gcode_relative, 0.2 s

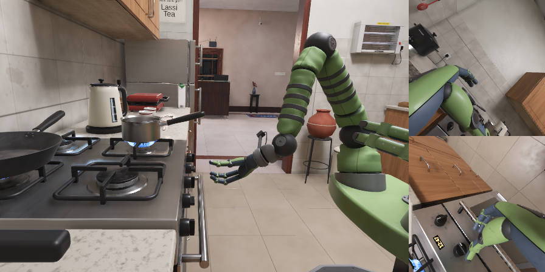R 648 -94 833, 100 0 -8, -7 -45 -89, 52, tips 15 7 146, 23 74 144, 6 75 144. L 447 393 1060, 51 -85 13, -78 -52 -34, 118, tips 15 27 141, 23 -110 144, 6 -110 144. Camera 723 729 1147, -4 -97 -23, -100 4 3

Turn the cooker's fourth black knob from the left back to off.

G4 P0
